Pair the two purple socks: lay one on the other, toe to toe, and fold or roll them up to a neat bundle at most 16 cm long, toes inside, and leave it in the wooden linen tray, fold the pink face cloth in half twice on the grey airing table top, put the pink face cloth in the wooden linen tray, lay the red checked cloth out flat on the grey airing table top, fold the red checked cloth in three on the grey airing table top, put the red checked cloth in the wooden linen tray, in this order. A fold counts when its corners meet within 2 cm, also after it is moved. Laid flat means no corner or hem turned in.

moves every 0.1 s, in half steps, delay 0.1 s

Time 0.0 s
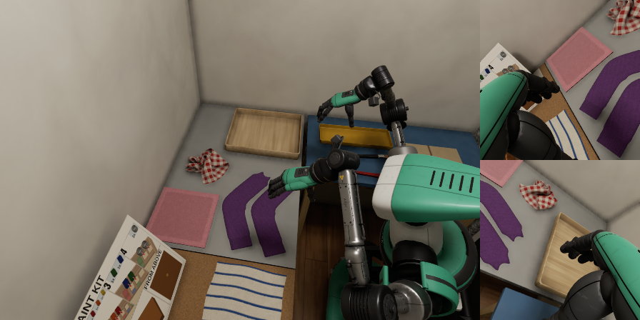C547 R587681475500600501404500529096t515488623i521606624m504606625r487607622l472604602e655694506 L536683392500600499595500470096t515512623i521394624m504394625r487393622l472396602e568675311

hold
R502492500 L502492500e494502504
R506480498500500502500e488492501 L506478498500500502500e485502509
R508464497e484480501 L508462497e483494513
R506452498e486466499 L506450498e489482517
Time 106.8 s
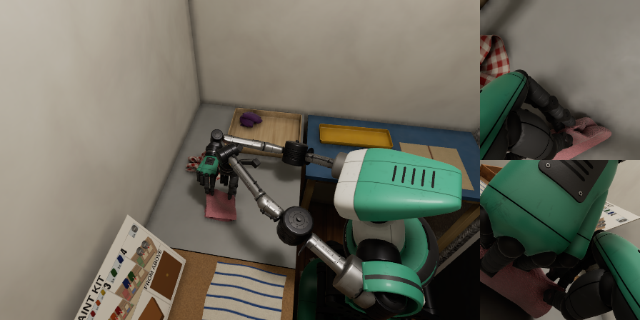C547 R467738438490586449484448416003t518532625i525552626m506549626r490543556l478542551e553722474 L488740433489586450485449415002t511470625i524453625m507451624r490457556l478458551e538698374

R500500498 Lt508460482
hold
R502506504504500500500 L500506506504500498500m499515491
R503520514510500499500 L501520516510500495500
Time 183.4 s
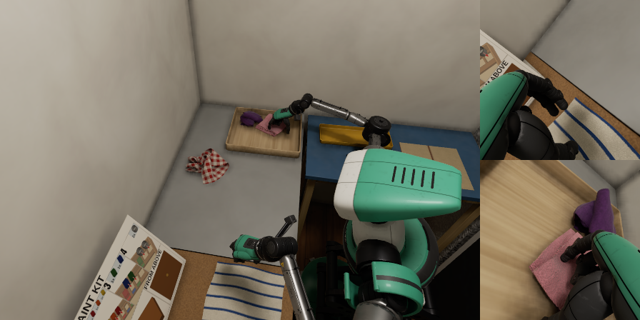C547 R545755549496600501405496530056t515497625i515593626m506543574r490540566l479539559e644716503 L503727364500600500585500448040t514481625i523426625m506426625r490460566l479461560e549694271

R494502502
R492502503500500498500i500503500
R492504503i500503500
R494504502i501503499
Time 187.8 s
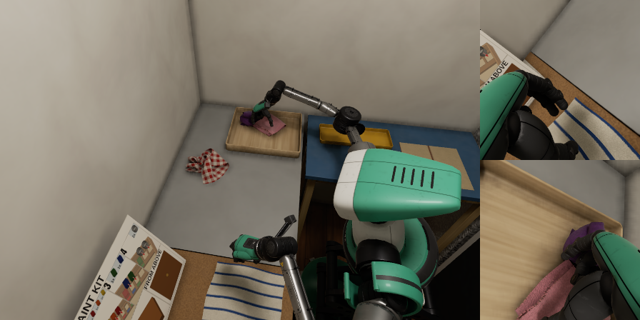C547 R524746550519598491411521541058t515497625i515597625m506543574r490540566l479539559e612707509 L503727364500600500585500448040t514481625i523426625m506426625r490460566l479461560e549694271

hold
hold
R507506508500502500500
R515514515
R519520517500502498500
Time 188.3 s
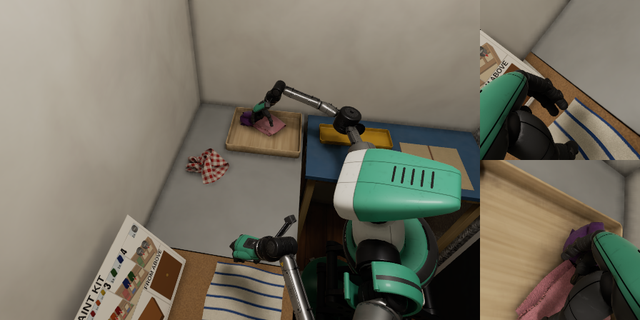C547 R524746550518598491411521541058t515497625i515597625m506543574r490540566l479539559e612708509 L503727364500600500585500448040t514481625i523426625m506426625r490460566l479461560e549694271

R517522515
R511522509
R506522504
R502514500
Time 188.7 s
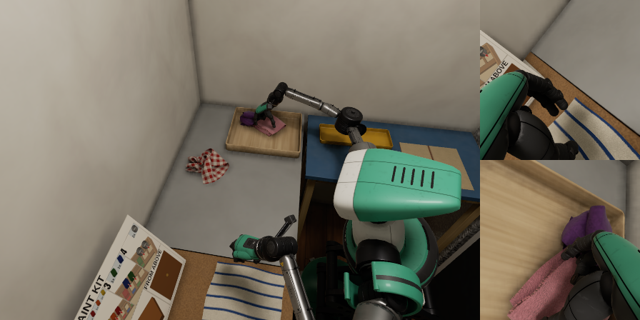C547 R528751553519598491412521542058t515497625i515597625m506543574r490540566l479539559e614709509 L503727364500600500585500448040t514481625i523426625m506426625r490460566l479461560e549694271

R500504500
R500500500
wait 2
Ri500499500
R500502500
Ri499499500
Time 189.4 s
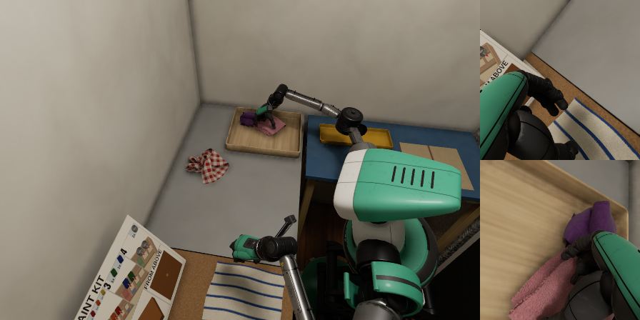C547 R528753553519598491412521542058t515497625i515596625m506543574r490540566l479539559e614709509 L503727364500600500585500448040t514481625i523426625m506426625r490460566l479461560e549694271

hold
R502500502
R502502506
R503502508
R503502508
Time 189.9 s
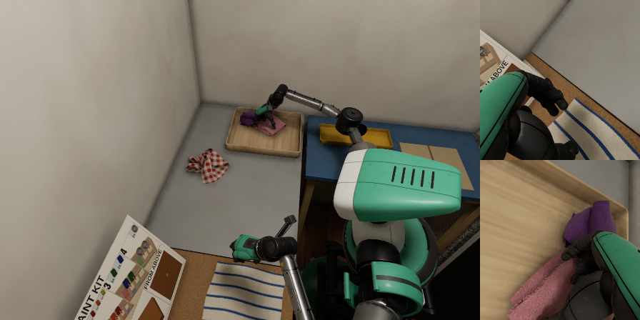C547 R528753554519598491412521542058t515497625i515596625m506543574r490540566l479539559e614709509 L503727364500600500585500448040t514481625i523426625m506426625r490460566l479461560e549694271

R503500508i500501500
R502502506
R502502506
R503502508
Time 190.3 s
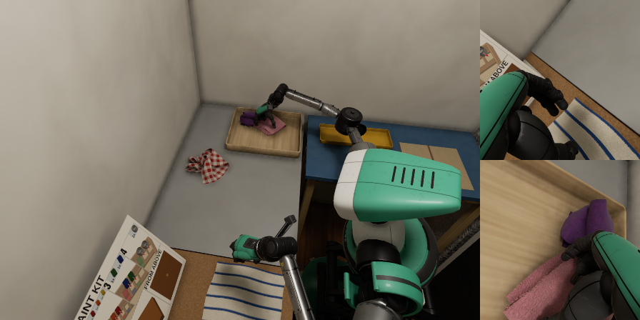C547 R528753555519598491412521542058t515497625i515596625m506543574r490540566l479539559e613709509 L503727364500600500585500448040t514481625i523426625m506426625r490460566l479461560e549694271

R503502508i500501500
R501502508
hold
hold
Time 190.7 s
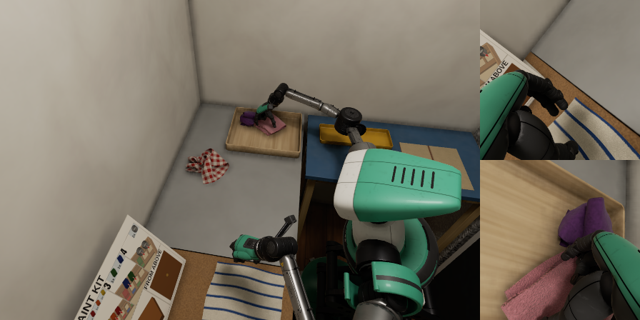C547 R529753557519598491412521542058t515497625i515596626m506543574r490540566l479539559e613709509 L503727364500600500585500448040t514481625i523426625m506426625r490460566l479461560e549694271

Ri500502500
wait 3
R502488500i500501499
R500476496
R493468488
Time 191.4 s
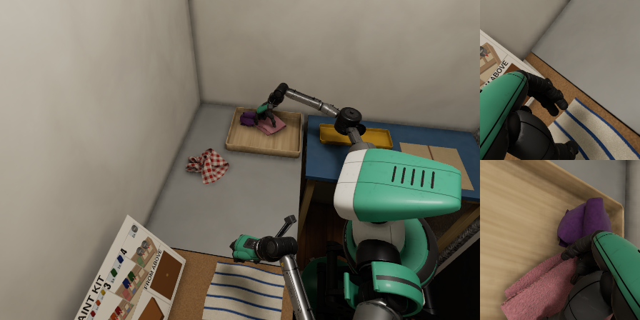C547 R529752557519598491412521542058t515497625i515597626m506543574r490540566l479539559e613709509 L503727364500600500585500448040t514481625i523426625m506426625r490460566l479461560e549694271

R486464479i500499500
R480466471
R478472467
R480476469
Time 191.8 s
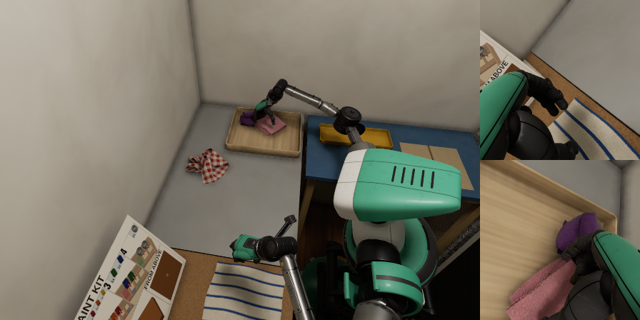C547 R526745553519598491412521542058t515497625i515597625m506543574r490540566l479539559e612708509 L503727364500600500585500448040t514481625i523426625m506426625r490460566l479461560e549694271

R484480475
R491488487
hold
hold
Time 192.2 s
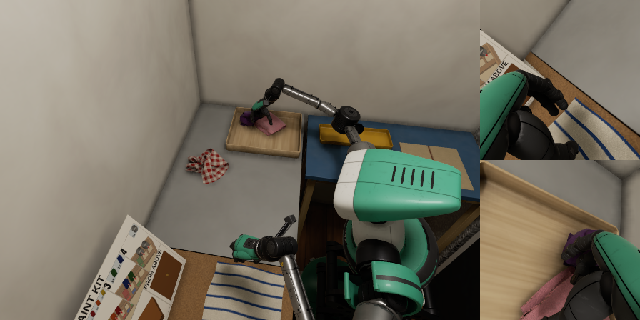C547 R523741548519598491412521542058t515497625i515596625m506543574r490540566l479539559e610707509 L503727364500600500585500448040t514481625i523426625m506426625r490460566l479461560e549694271

hold
Rm500500501
Rt500498500i502503501m499501512
Rt500495500i505506500m498510532
Rt500492499i507508499m499539546
Rt500493498i506505498m501559537
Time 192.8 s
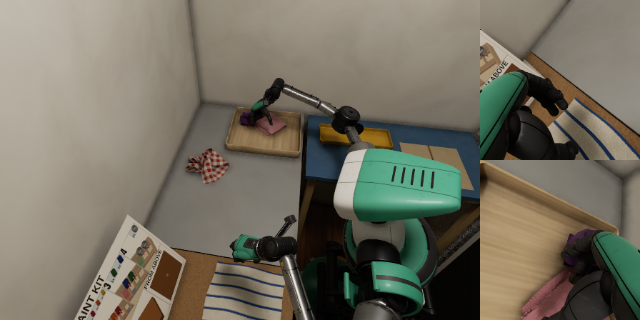C547 R523741548519598491412521542063t515494625i517601626m506544588r490540566l479539559e610707509 L503727364500600500585500448040t514481625i523426625m506426625r490460566l479461560e549694271

Rt500496499m502545519
Ri502503499m502526502
Rm500511500
hold
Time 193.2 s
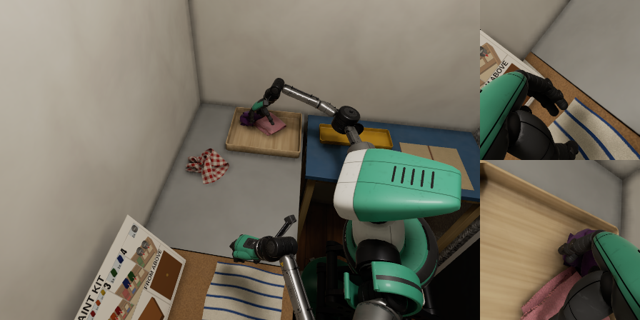C547 R523741548519598491412521542096t515488623i523602625m506599626r490540566l479539559e610707509 L503727364500600500585500448040t514481625i523426625m506426625r490460566l479461560e549694271

Rm500504500
hold
R498492496502500502500t500508502i500496501m500497500
R491472483505500508500t500512502i500490501m500491500
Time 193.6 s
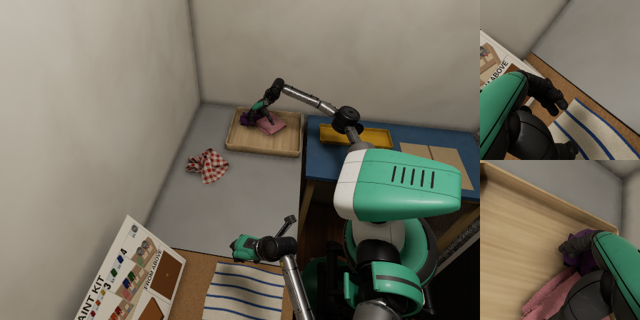C547 R523741548519598491412521542096t515488623i524605625m506606625r490540566l479539559e610707509 L503727364500600500585500448040t514481625i523426625m506426625r490460566l479461560e549694271

R482452467505502512500t500514501i500489500m500488500
R471446452505510516500t500511500m500489500
R460452443505520516500t500509499i500492499m500488500
R456472439503528512500t500511500i500489500m500488500
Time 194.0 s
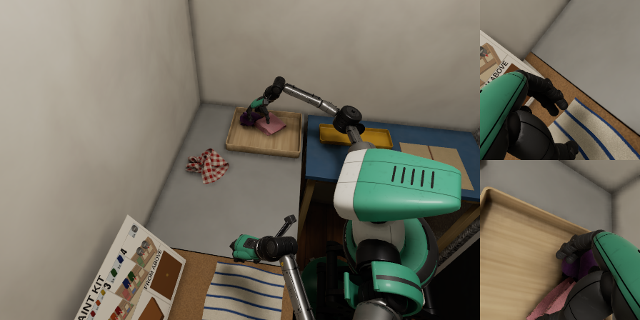C547 R518733541511599494412513545076t515502625i523592625m506595625r490540566l479539559e612706509 L503727364500600500585500448040t514481625i523426625m506426625r490460566l479461560e549694271

R452490439499534508500t500513500i500487500m500488500
R452498441498536506500t500512500i500488500m500488500
R452496441498536506500t500510500i500488500m500488500e460490495
R452494439499534508500t500509500i500490500m500489500e455486493
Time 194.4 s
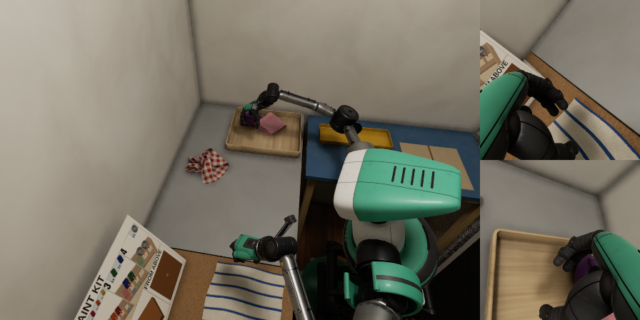C547 R508730528502600493425506565048t515516625i523579625m506580626r490540566l479539559e607706508 L503727364500600500585500448040t514481625i523426625m506426625r490460566l479461560e549694271

R452494439501534508500t500503499i500498499m500497499e449486490
R452498439501536508500t500498500i500499500m500499500e447488488
R452496439501536508500t500502500i500498500m500498500
R452496439502536506500t500510498i500494499m500494498r500501499
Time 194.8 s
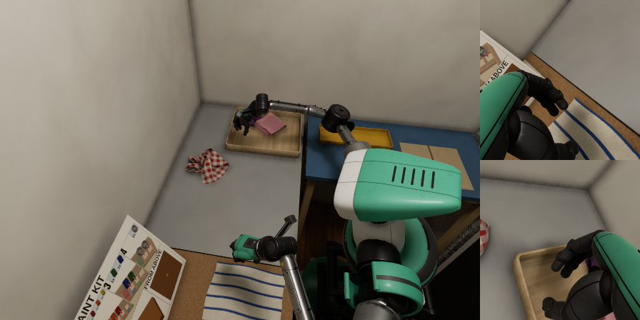C547 R497729515495600493444503583034t515522624i523572625m506572625r490540566l479539559e596703506 L503727364500600500585500448040t514481625i523426625m506426625r490460566l479461560e549694271

R452494439502536506500t500501500i501500500m500499500
R454498439503536508500t500501500i500500501m500499500r499500500
R454502439503536508500t501509498i499496499m500496499r500500499l500501499
R454514441500536506500t500499500i499500500m500501500r500500501l500501500
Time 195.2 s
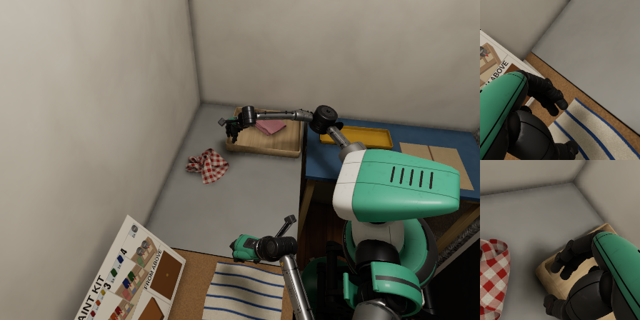C547 R485728501487599498472499596028t515525624i524569626m506568625r490540566l479539559e577700498 L503727364500600500585500448040t514481625i523426625m506426625r490460566l479461560e549695271

R454524443500534504500t499498501i500501500m500501501l500500501
R456532447500534504500i501502501e430502445
R458538449500536506500e434504441
R458542447500536506500e433510433
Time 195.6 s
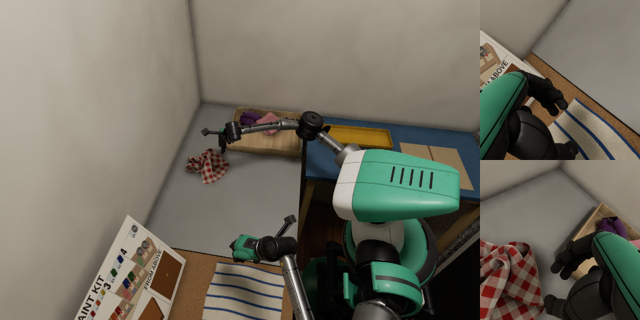C547 R476733490485599501494498600028t515526624i523569625m506568625r490540566l478539560e566700490 L503727364500600500585500448040t514481625i523426625m506426625r490460566l479461560e549694271

R458542447500534506500e435512426
R458538451502532504500e444516422
R463532457502530504500
R469528464500526504500
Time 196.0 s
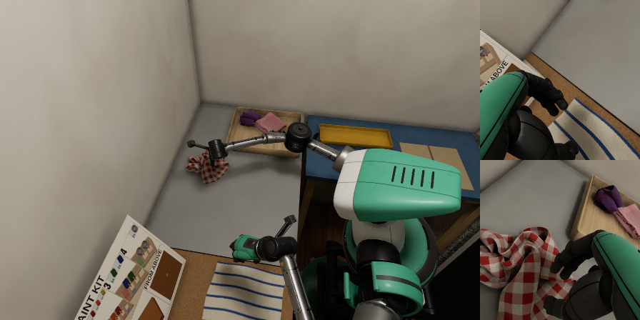C547 R467742479482598506521498598028t515525625i524568625m506568626r490540566l478539560e552703474 L503727364500600500585500448040t514481625i523426625m506426625r490460566l479461560e549694271

R478520473500518504500
R491510487500508502500
hold
hold
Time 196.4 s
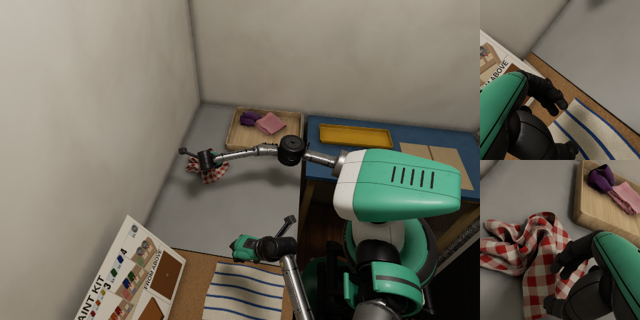C547 R462746473481598509534498594028t515525625i524568625m506568626r490540566l478539560e546705461 L503727364500600500585500448040t514481625i523426625m506426625r490460566l479461560e549694271

hold
R496508500500494498500i500501500
R492518501500486496500t500499500m500501500
R490524503500482496500
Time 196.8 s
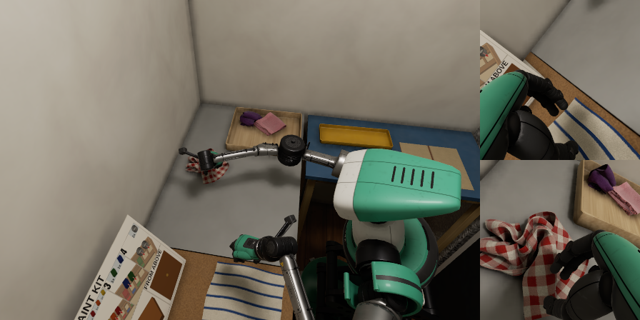C547 R462747474481598509533498594028t515525625i524568625m506568626r490540566l478539560e546706462 L503727364500600500585500448040t514481625i523426625m506426625r490460566l479461560e549694271

R490526503498482496500i500501500
R490528503498484496500m500501500
R492530501500486496500
R496530500500490498500
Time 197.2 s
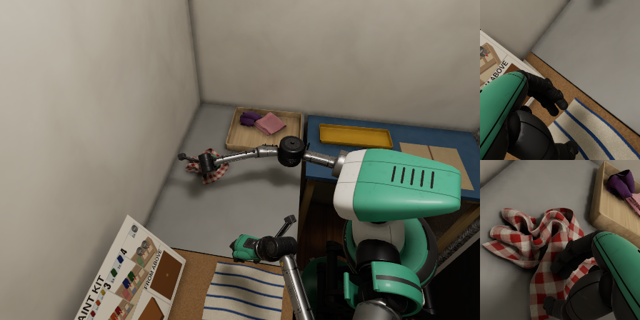C547 R459753474484599505520498598030t515525625i524569625m506569626r490540566l478539560e546708463 L503727364500600500585500448040t514481625i523426625m506426625r490460566l479461560e549694271

R500524500
R500512500500500500500
R500504500
hold
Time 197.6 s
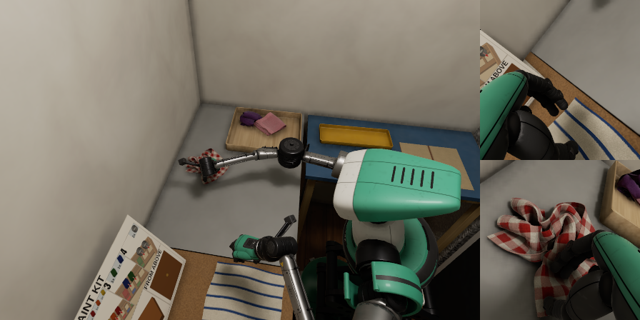C547 R459758474485599505516498599030t515524625i524569625m506570626r490540566l478539560e546711463 L503727364500600500585500448040t514481625i523426625m506426625r490460566l479461560e549694271

hold
hold
R500502500
R500506500
R500508500
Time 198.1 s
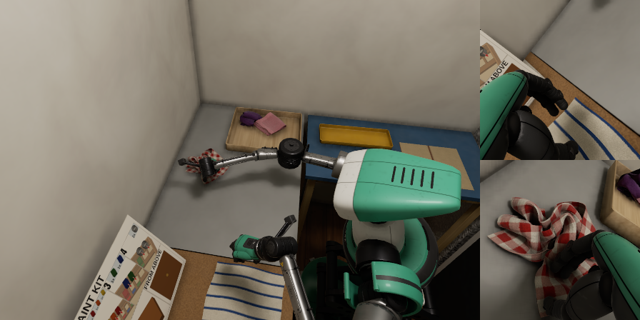C547 R459758474485599505516498599030t515524625i524570625m506570625r490540566l478539560e546711463 L503727364500600500585500448040t514481625i523426625m506426625r490460566l479461560e549694271

R500510500t500504500i500497500m500497500
R500510502t500506500i500495500m500495500
Ri500495500
R500508504t500506500i500494500m500496500
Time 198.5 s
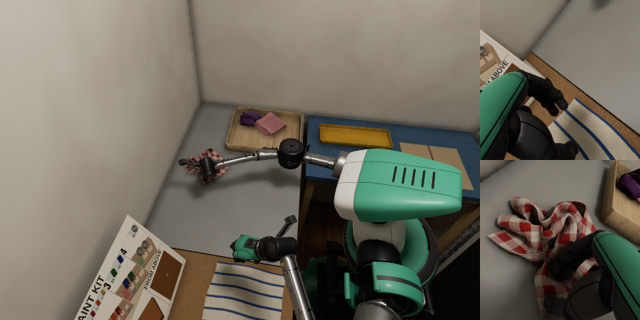C547 R459759474484599505516498599023t515528625i524566626m506566625r490540566l478539560e546711463 L504727364500600500585500448040t514481625i523426625m506426625r490460566l479461560e549694271

R500510506t500505500i500494500m500496501
R500508506t500505500i500494500m500496501
R500508506t499506500i500494500m500496501
R500510504t499506500i500494500m500496501
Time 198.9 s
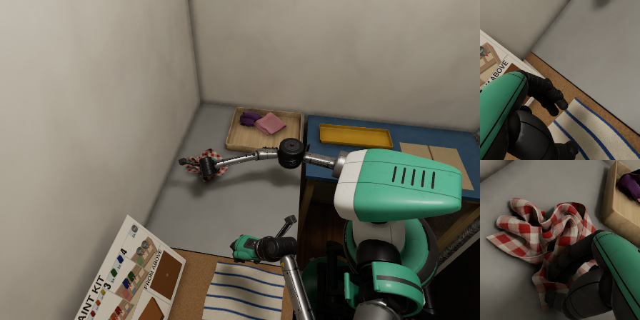C547 R459759475484599505516498599012t516533625i524559626m506561625r490540566l478539560e546711463 L504727364500600500585500448040t514481625i523426625m506426625r490460566l479461560e549694271

R500510504t499506500i500494500m500496501
R500508504t500506499i499494499m500496500
R500508506t500506499i499493499m500496500
R500510506t500508499m500496500
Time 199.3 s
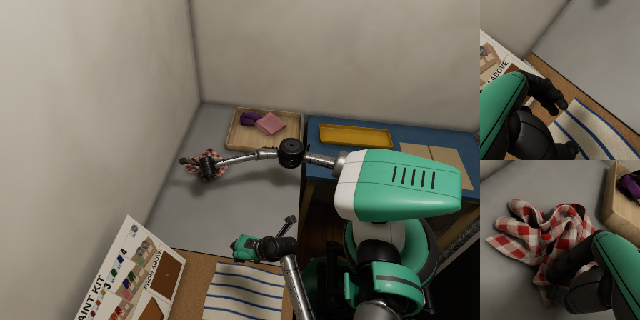C547 R459759476485599505516498599002t515538625i524554626m506556625r490540566l478539560e546711463 L504727364500600500585500448040t514481625i523426625m506426625r490460566l479461560e549694271

Rt500503499i499493498m500496500
Ri499497499m500495500
R500510502t500505498i499496499m500499500
Rt501519494i497491497m499495497r500500498l501500499
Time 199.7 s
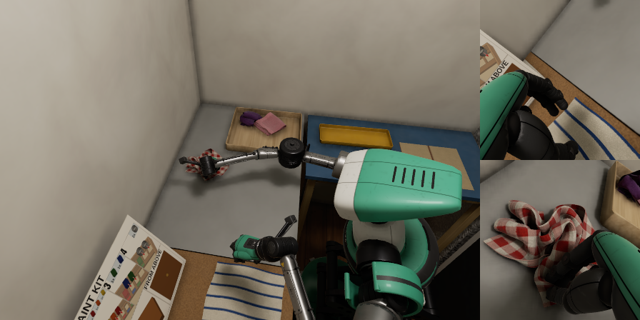C547 R459758476484599505516498599001t515536626i524552626m506552625r490540566l478539560e547711464 L504727364500600500585500448040t514481625i523426625m506426625r490460566l479461560e549694271

Rt503531487i496485494m499490494r500500497l501500497
Rt504539481i494481491m499486491
Rr500500497l501500497
Rt504539481i492483492m499485492r500500497l501500497
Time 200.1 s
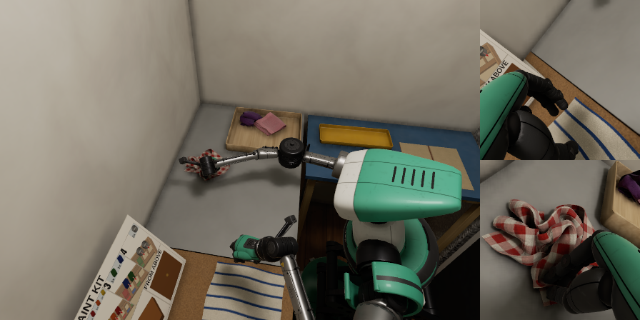C547 R459759476484599505516498599000t514537625i526550626m505553624r490540564l479539557e547711464 L504727364500600500585500448040t514481625i523426625m506426625r490460566l479461560e549694271

R502506502
R508492501r500500497l500500498
R512474501l500500498
R516456497r500500497l500501498
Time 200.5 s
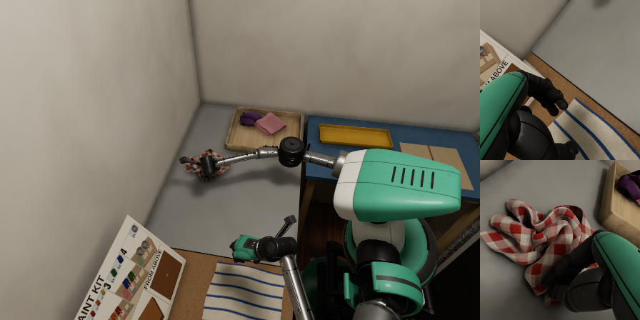C547 R460757476485599505516498599000t513540625i525548625m505552625r490540560l479539554e547711465 L503727364500600500585500448040t514481625i523426625m506426625r490460566l479461560e549694271

R520448497l500501498
R518448495r500501498
R516454497l500501499
R510470497
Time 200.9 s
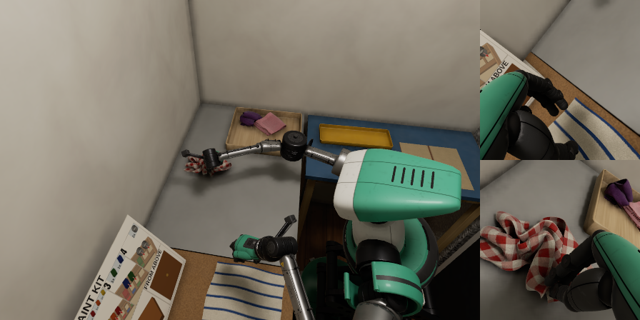C547 R463747475485599505516498599000t513541625i525548625m505553625r491541558l479540552e549707469 L503726364500600500585500448040t514481625i523426625m506426625r490460566l479461560e549694271

Rr499501499l500501499
Rl500501499
R500500500r499501499
Rr500501499
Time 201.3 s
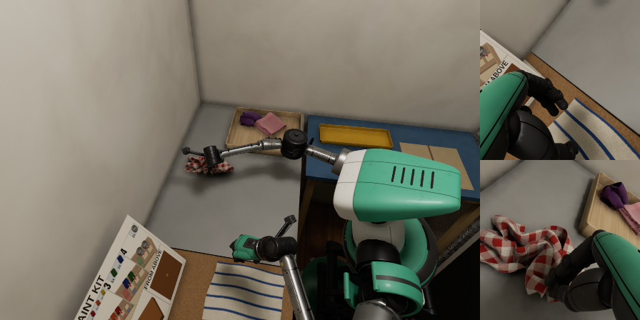C547 R464744475485599505516498599000t513541625i525548625m505553625r490542557l478541551e550705470 L503727364500600500585500448040t514481625i523426625m506426625r490460566l479461560e549694271

Rr500502499
hold
R504484498 L498496504504494498500
R509464491498498498500 L495490508510488493500
R513444487496496498500e504468504 L493486513515484491500
R517432483496496496500 L491484515520482493500
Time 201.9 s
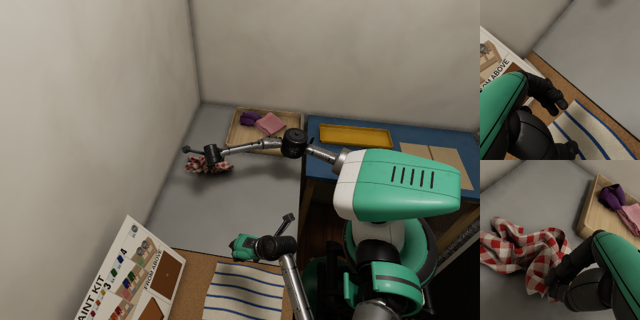C547 R465741474485599504516498599000t513541625i525548625m505553625r490543556l478542551e550704471 L503726365502600503587500451040t514481625i523426625m506426625r490460566l479461560e549694271

R519424483496496496500 L491482515520480493500
R517424481496494496500 L491482517519478491500
R517424483496494496500e508458493 L491482519522478492500i500499501m500499500
R519424483496494496500e509448491 L491484519522478494500
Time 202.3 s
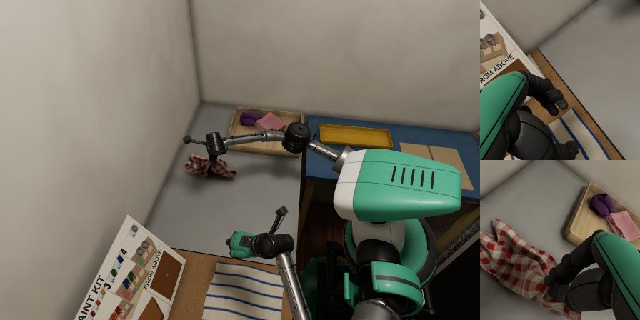C547 R469725470487599500512501599000t513541625i525548625m505553625r490543556l478542551e551696471 L501722369507598518594500465040t514481625i523426625m506426625r490460566l479461560e548693272

R519422483496496496500e511442485 L493484517522478494500i500499500
R519424483496496496500e515442481 L493482517524478494500
R519426481496494496500e517440479 L493484521524478496500t501501500
R522428476496494496500e516442477 L494488527522478496500
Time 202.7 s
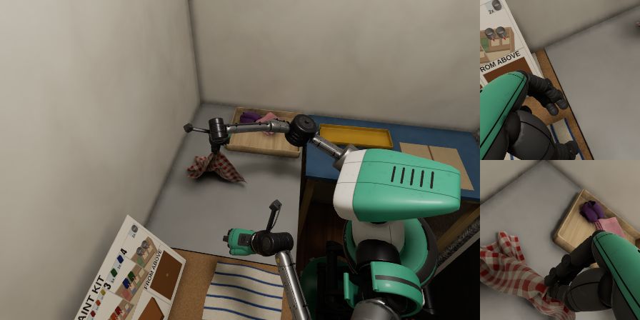C547 R473709467490599497508504600000t513541625i525548625m505553625r490543556l478542551e554684468 L499718374507593536598500481041t514481625i523425625m506425625r490460566l479461560e547693272

R526432474494492494500e521446478 L497490536522478498500
R530442470492490495500e523446480 L499496546522478498500
R532446468491490493500e527448478 L500498552524478500500
R536448465493490492500e527452478 L500500556524478500500
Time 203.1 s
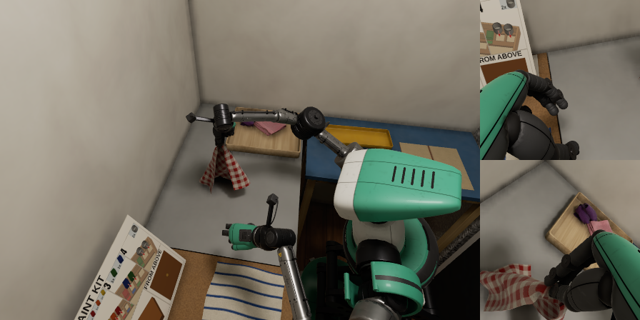C547 R479694460494599492502508600000t513541625i525548625m505553625r490543556l478542551e558672463 L498716382501586551600500498042t515482625i523425625m506425625r490460566l479461560e544692275

R535448463493490492500e526454474 L502500558522478502500
R535448463491490493500e526456470 L502502560522478502500m500499500
R535448463491488493500e528458468 L502500560522478504500t500501500i500499500
R536448465493488492500e528460464 L502500560522478504500
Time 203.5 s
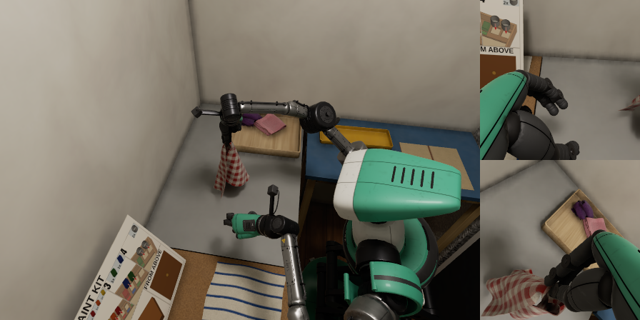C547 R486683452500599486495514599000t513541625i525548625m505553625r490543556l478542551e564662458 L498716395491576565599500514042t515482625i523425625m506425625r490460566l479461560e538690283

R534450466493490492500e525464460 L502502556522478504500
R532454468493490492500e523470456 L502502552521480507500
R526464472495490492500e519478459 L501500544517484507500
R521470478498492494500e514484465 L502500534512486505500
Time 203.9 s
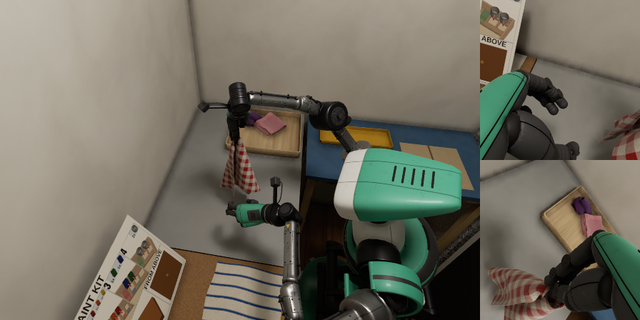C547 R494673445507598482488519597000t513541625i525548625m505553625r490543556l478542551e570654449 L498716408477564573596500529043t515482625i523424625m506424626r490460566l479461560e531688295

R513480487498496498500e511488479 L501498520508492501500
R506492496 L501500508
R502498500
hold
